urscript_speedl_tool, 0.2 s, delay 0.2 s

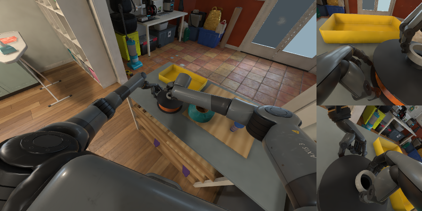R 88 537 529, 1 100 0, -21 0 98, 52, tips 17 12 123, 27 81 124, 6 81 125, -14 43 56. L 8 612 599, 51 77 -38, -53 -6 -84, 39, tips 17 -8 123, 27 -84 125, 6 -44 75, -13 -40 67. Base. Camera 1438, 0 78 63, 100 0 0

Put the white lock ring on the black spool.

speedl(in_tool([-0.001, 0.002, 0.022, 0.00, 0.00, 0.00]), a=5) # right
rq_move(156) # right
set_thumb([0.000, 0.000, 0.000]) # right
set_index([0.000, 0.000, 0.000]) # right
set_middle([0.000, 0.000, 0.000]) # right
set_ring([0.000, 0.000, 0.000]) # right
speedl(in_tool([0.000, 0.000, 0.000, 0.00, 0.00, 0.00]), a=5) # left
rq_move(150) # left
set_thumb([0.000, 0.000, 0.000]) # left
set_index([0.000, 0.000, 0.000]) # left
set_middle([0.000, 0.000, 0.000]) # left
set_ring([0.000, 0.000, 0.000]) # left
set_base([0.000, 0.000, 0.00])
